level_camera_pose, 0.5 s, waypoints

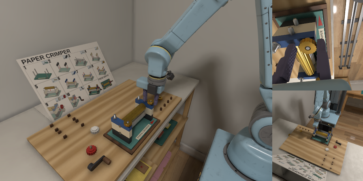R 81 343 477, 0 100 0, 84 0 -54, 37. Camera 1277, 1 52 85, 100 -2 0
R520586369500600500584500446037

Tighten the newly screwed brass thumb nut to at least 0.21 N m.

R521586374500600500588500547037
